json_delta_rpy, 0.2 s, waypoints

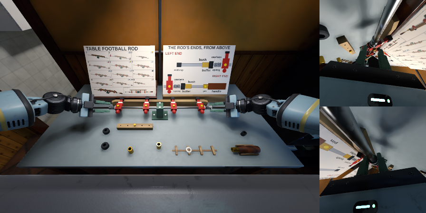R 536 -309 976, 44 70 -57, -80 1 -61, 25. L 513 286 1004, 42 -71 -56, 81 1 59, 32. Base. Head 0 46. Camera 111 -1 1430, 69 0 -72, 0 -100 0

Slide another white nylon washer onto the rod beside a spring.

{"right": {"rotation": {"roll": -0.1, "pitch": -0.1, "yaw": 0.5}, "grip": 0.34}, "left": {"position": {"x": -11.7, "y": -11.0, "z": 0.2}, "rotation": {"roll": 3.6, "pitch": -3.3, "yaw": -5.1}}, "base": {"forward": -0.7, "left": 0.5, "turn_left": 0.0}}
